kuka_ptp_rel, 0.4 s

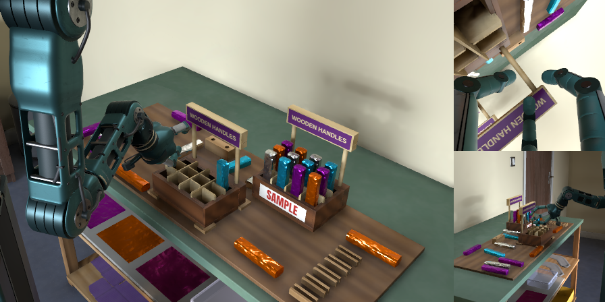R joints -59 -17 124 -14 -80 -8, 305 304 176, 53 75 -39, -4 49 87, 41, tips 0 -29 152, 24 14 152, -25 14 152. Torso joints 787. Base. Camera 141 -757 834, 23 81 -55, 97 -26 2

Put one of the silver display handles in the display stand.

PTP_REL {A1 -3.24, A2 4.59, A3 -3.37, A4 14.73, A5 -2.78, A6 29.81}
GRIP(41.5)
